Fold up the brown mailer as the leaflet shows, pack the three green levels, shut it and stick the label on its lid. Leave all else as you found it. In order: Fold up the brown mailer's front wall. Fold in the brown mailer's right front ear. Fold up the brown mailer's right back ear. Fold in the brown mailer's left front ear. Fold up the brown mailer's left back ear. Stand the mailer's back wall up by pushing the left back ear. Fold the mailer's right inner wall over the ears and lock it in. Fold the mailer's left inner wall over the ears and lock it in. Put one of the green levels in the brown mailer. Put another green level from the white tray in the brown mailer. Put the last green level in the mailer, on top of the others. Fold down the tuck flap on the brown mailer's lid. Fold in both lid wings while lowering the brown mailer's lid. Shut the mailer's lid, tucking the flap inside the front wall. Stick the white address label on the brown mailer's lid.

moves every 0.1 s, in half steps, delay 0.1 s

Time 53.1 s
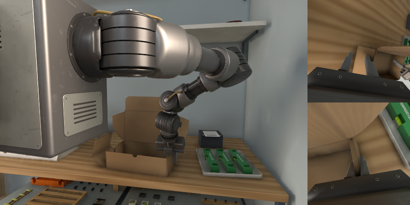C506 R520588456514588545595500470010e559491405 L439569483547585524587460471036e350482474

L558484479515494496500e568494505
L561494478505498498509e578488503
L562506480e572500501
L560514479500500500508
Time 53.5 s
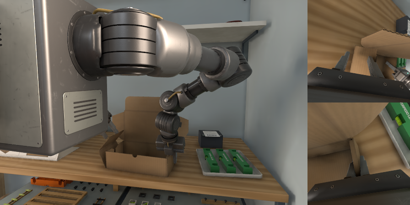C506 R520588456514588545595500470010e559491406 L451566479549581534587459471054e363480475

L555524481
L547532484499500502493
L529536489500500504500
L511534496502500510485
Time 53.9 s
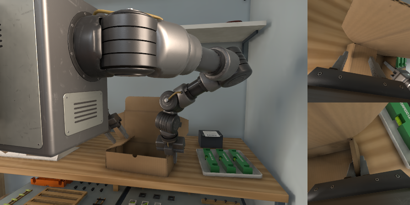C506 R520588456514588545595500469010e559491406 L462571475548581534587460472061e375484474

L500536500505502518500
L500540500507502523489
L497542501509500528500
L500544500508500530490
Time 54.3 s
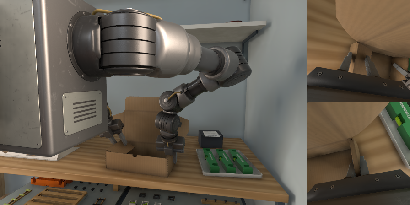C506 R520588456514588545595500469010e558491406 L461577475537585537592473470038e385485473

L497538503508500530490e576502474
L497532503508502526490
L491524505507502523485
L491520505503500517490
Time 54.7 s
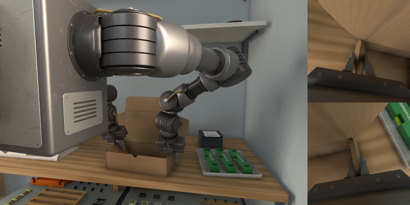C506 R520588456514588544595500469010e558491406 L460582476519588544595495469021e400485468

L494520504500500509490
hold
L497520503
L497524503
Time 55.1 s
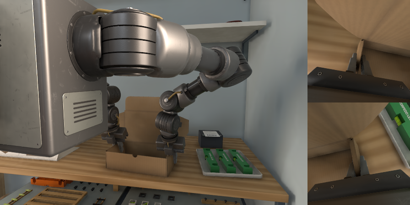C506 R520588456514588545595500469010e558491406 L459583476514588545595500469014e404485466

L497528503497500501496
L497530501497500501505
L499532502
L499534502
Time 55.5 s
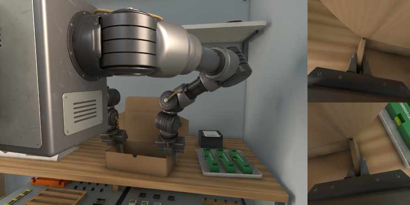C506 R520588456514588545595500469010e558491406 L458586476514588545595500469012e404488466

L499530502
L501530503
L501530503503502499500
L502528505505502498510
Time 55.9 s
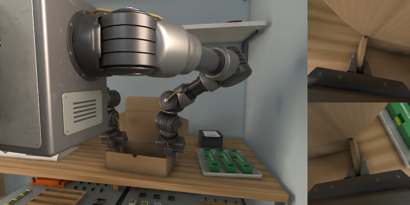C506 R520588456514588545595500469010e558491406 L458589476513590542595500470011e404489466

hold
L502526505
hold
hold
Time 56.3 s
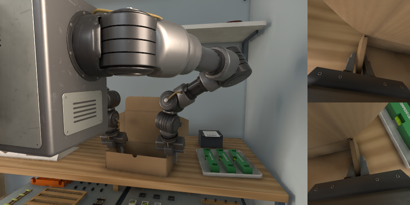C506 R520588456514588545595500469010e558491406 L458589475513590541595500469021e403490466

L500522509510500498492
hold
hold
hold
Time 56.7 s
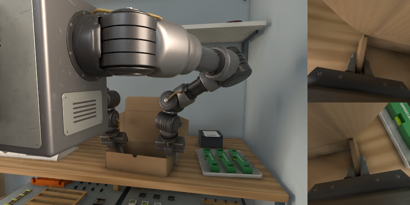C506 R520588456514588545595500469010e558491406 L458590475513591540595500469014e403490466

L500522509512500499497
hold
L500522509511500496493
L500522509511500496493
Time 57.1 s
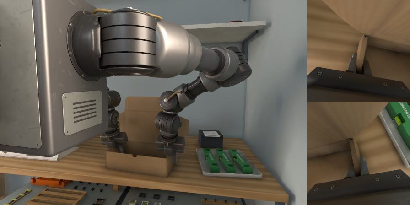C506 R520588456514588545595500469010e558491406 L458590475513591540595500469013e404490466

hold
hold
L503522508512502497503
L503522508512504497504
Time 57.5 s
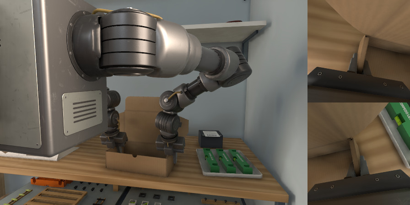C506 R520588456514588545595500469010e558491406 L458590476513591540595500470010e403490466

hold
hold
L501524507
hold
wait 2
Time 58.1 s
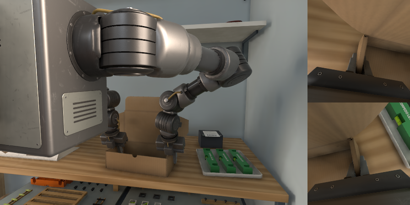C506 R520588456514588545595500469010e558491406 L458590475514591540595500468014e403490466

hold
L500502509
L500484509512498499494
L501482507
L500490504508500497500
hold
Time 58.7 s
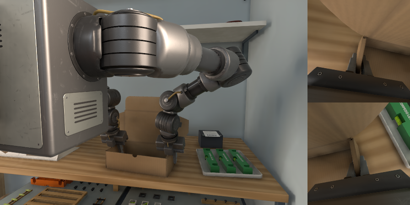C506 R520588456514588545595500469010e558491406 L458587476513589543595501469009e404489466

hold
L502498501503500499497
hold
hold
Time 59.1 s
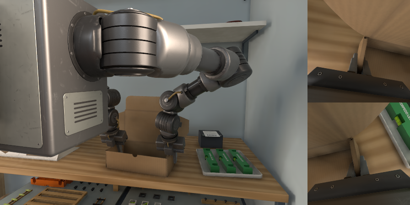C506 R520588456514588545595500469010e559491405 L458587476513589544595501469009e404488466

hold
L501508503
L501518503
L502522501
L502526501
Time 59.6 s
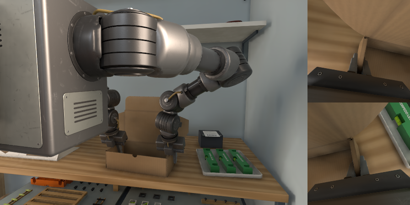C506 R520588456514588545595500469010e559491406 L458588476514589544595500469009e404489466

L502532501
L500536500500500500505
hold
hold
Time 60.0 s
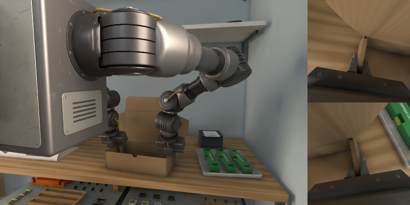C506 R520588456514588545595500469010e558491406 L458588476514589544595500469009e404490466

L501530503
hold
hold
hold
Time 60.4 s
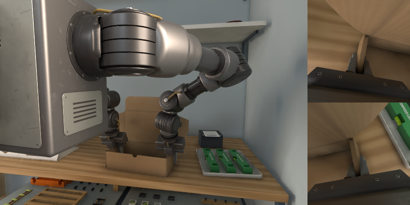C506 R520588456514588545595500469010e558491406 L458589476514590541595500469014e403490466

hold
R499498502503500499509 L500504504510500498504
R499488497503500499521 L497484501510500498516e508484497
R494474484 L493470486e512470497
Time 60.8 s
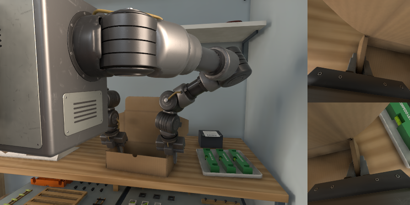C506 R520588456514588544595500469015e558491406 L458589476514590541595500468014e403490467

R490458469 L489456471
R490428469 L491430472
R499408479500502500504e501426498 L492412483
R523414480496502500500e517424473 L487404494499498497500
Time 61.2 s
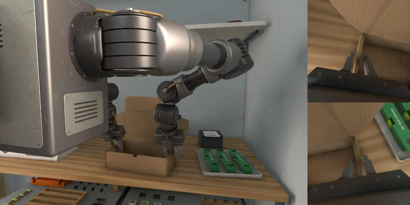C506 R518577451515588546595501469035e559485405 L457578471515589544595500468030e404483466

R551438471489504504508e538444443 L479414497495498496493
R580468460484506506500e558470412 L469430496493498492500
R598488455481506507508 L460442495492498490489
R606502461479506508500 L456450495490498489500
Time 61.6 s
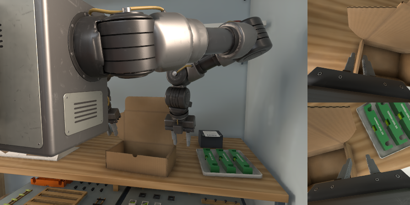C506 R530566445513591538594501466049e566473394 L452561470518589541595494470019e396468467

R604506480479504508500 L454450499488498488495
R589510522475494506500 L459446503487498485500
R568516562473482505500e481498542 L465444504485498484496
R554518589475476506500e457498584 L472442507481500484500
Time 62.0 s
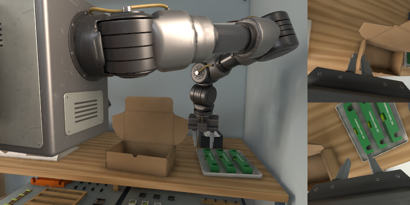C506 R550567444508597523594500467051e574474381 L443549469527590535594483472010e378461471

R548520597475476506500 L482438511474500484497
R541524592476476504500 L490436513474500486500
R536530583478478505500 L495432511474500486495
R527544570488486503500 L497432512474500486500
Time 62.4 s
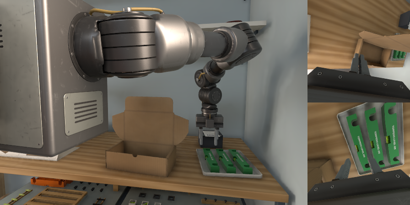C506 R560572463501600505599500484051e562475400 L440536472537591519592468476000e358458471

R519554553 L497438512475500486500
R511540529 L498460508485502491500e466492493
R504518511e488526512
R502502501501500498500
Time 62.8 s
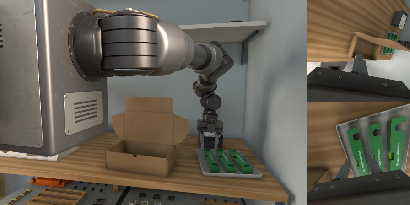C506 R563580473500600501599501488051e549485415 L439526474544589506588457481000e347456469

R502502496
hold
hold
hold
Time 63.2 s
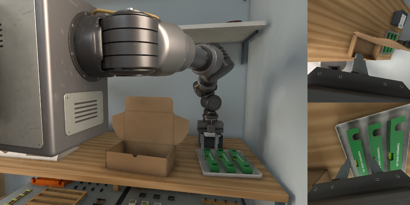C506 R563580472500600502599500488051e549486415 L439526473544589506588458481000e347456469

R500498496 L498502499
hold
R499498497 L498500499
L498500499
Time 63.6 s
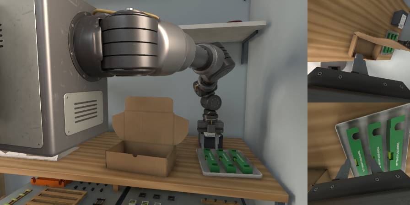C506 R563580472500600502599500488051e549486415 L439526473544589506589458481000e347456469

hold
hold
R501518503498498499500
R501536507497498501500
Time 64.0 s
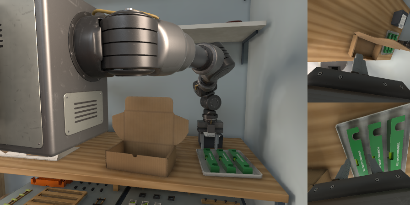C506 R563580472500600502599500488051e549486415 L439526473544589506589458481000e347456469

R499542506
R500534504
R500524500
R501516498e494522504
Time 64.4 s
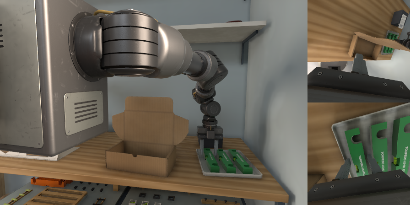C506 R563588473500600500599500489051e545492418 L439526474544589506589458481000e347456469

hold
hold
R500500500498500499500
hold
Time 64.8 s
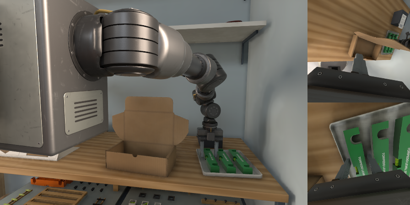C506 R563589473500600500599500489051e544495418 L439526473544589506589458481000e347456469

R498500499
hold
hold
hold
R501498498
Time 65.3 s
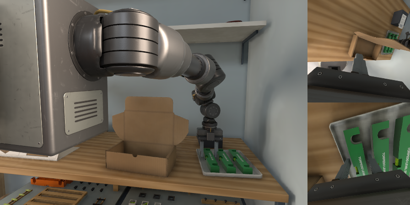C506 R563589473500600500599500489051e543495419 L439526473544589506589458481000e347456469

hold
hold
R500500500
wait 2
R500500500500500500478
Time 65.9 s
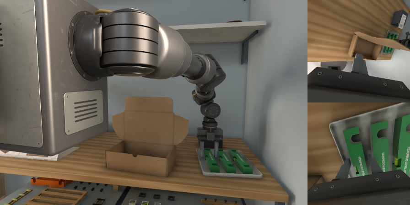C506 R563589473500600500599500489051e543495419 L439526473544589506589458481000e347456469

hold
hold
hold
hold
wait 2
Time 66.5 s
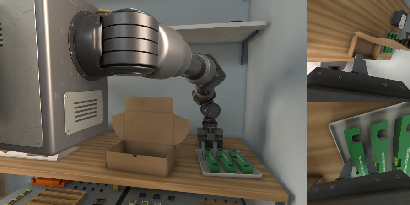C506 R563589473500600500599500489038e543495419 L439526473544589506589458481000e347456469

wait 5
R498488499
R499468497
R500444491
R499430484
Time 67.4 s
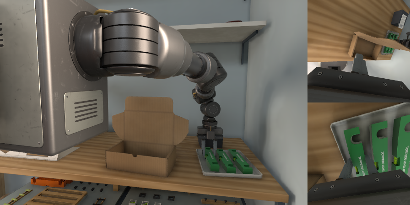C506 R563587473500600500599500489037e545493418 L439526474544589506589458481000e347456469

R495428469500504500500
R487436457500510500500
R477450441499524502500
R467464425499542502500
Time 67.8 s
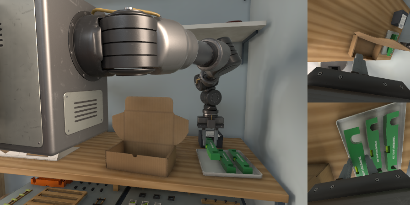C506 R562573467501600500599499486037e555482410 L439526473544589506588458481000e347456469

R458474414499556502500e558472423
R454474408500560500500e546464429
R446476411499562502500e534466441
R436478424499560502500e521478459
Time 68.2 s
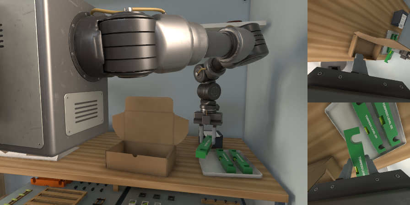C506 R554566450501600501588500453037e567475395 L439526473544589506589458481000e347456469

R423486451499562502500e503478488
R420496487501562503500e487488518
R411500516503562503500e473498543
R405504533504560502500e461504561
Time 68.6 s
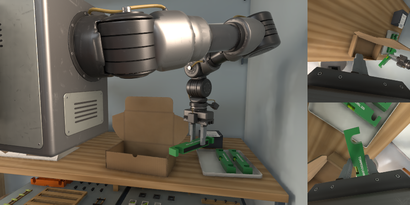C506 R540563440500600502560501420037e568471391 L439526473544589506589458481000e347456469

R397506541504560502500e448508573
R397504541504558502500e444510573
R398504539505558503500e438510571
R398504539505558503500e433496568
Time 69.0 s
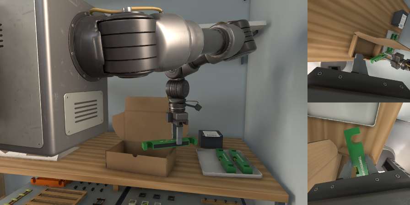C506 R520564447501600504521504402037e559472404 L439526474544589506589458481000e347456469

R401506538505558503500e419490570
R400504540506560501500e419494566
R421502532504548500500
R458500514502524501500
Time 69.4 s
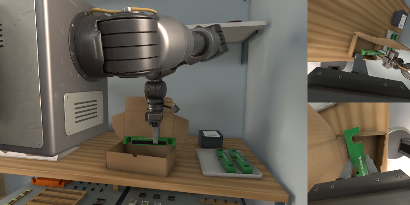C506 R499565455502600508479508402037e543471418 L439526473544589506589458481000e347456469

R490500502
hold
hold
hold
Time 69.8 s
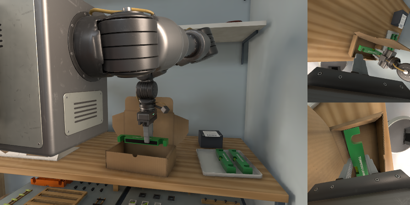C506 R494565457503600508469509405037e539472421 L439526473544589506589458481000e347456469

hold
R499498502
R499498502
hold
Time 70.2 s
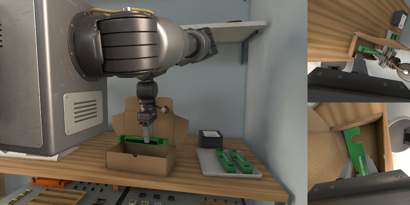C506 R494565457503600508469509405037e539472421 L438526474544589506588457481000e347456469

hold
hold
R500520504
R504540511
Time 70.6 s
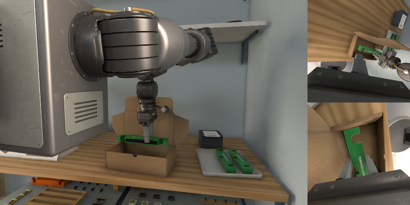C506 R494565457503600508469509405037e538472422 L439526473544589506589458481000e347456469

R506550511
R506550511
R504550511
R504548511
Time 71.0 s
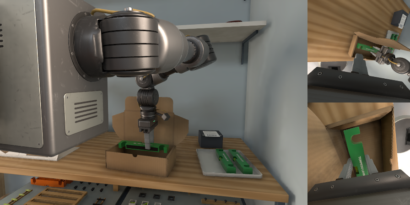C506 R494574459503600508469508405037e537479423 L439526474544589506589458481000e347456469

R503554508
R501556503
R500546500e495526502
R500528500500500500510
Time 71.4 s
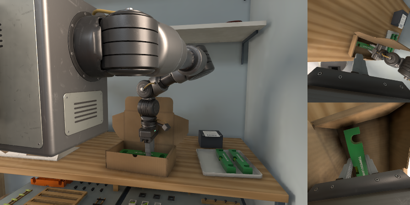C506 R495585461503600508469508405037e536487424 L439526473544589506589458481000e347456469

R500514500
R499504497500500500509
hold
hold
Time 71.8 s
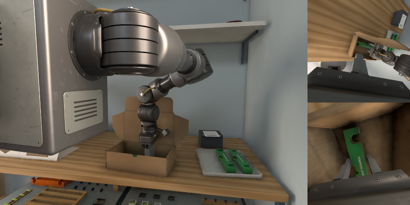C506 R495589461503600508469508405047e535489425 L439526473544589506589458481000e347456469

R500500500
hold
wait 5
R503500499
hold
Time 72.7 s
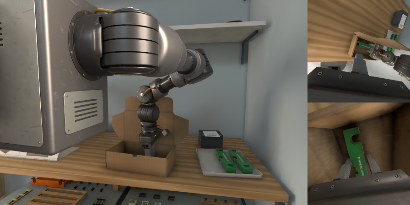C506 R495589461503600508469508405046e535489425 L439526473544589506589458481000e347456469

hold
hold
R496456494499500497500
R495414487498502495500
